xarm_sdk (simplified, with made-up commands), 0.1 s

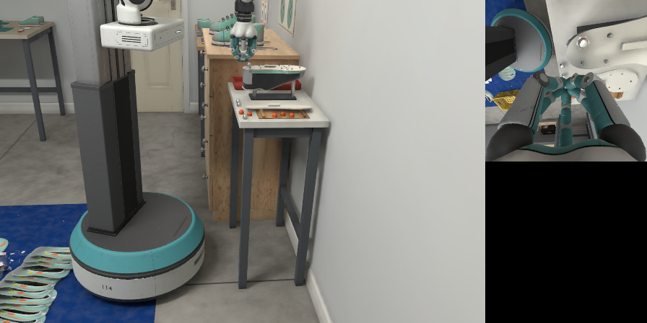R 430 188 996, 0 0 -100, 75 -66 0, 6, tips 0 -12 143, 9 -3 142, 6 8 142, -6 9 142, -9 -3 142. Camera 830 -1531 1379, -20 88 -43, 97 23 3
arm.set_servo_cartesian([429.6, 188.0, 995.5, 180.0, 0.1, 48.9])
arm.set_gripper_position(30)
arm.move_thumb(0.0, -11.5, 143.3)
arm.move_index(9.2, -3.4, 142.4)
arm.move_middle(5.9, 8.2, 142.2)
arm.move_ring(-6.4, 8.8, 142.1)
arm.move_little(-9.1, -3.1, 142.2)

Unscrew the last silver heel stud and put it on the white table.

arm.set_servo_cartesian([432.8, 205.9, 996.3, 180.0, 0.2, 24.9])
arm.set_gripper_position(97)
arm.move_thumb(0.0, -18.1, 146.5)
arm.move_index(16.9, -5.6, 146.8)
arm.move_middle(10.4, 14.8, 146.6)
arm.move_ring(-10.9, 14.6, 146.4)
arm.move_little(-17.0, -5.2, 146.6)
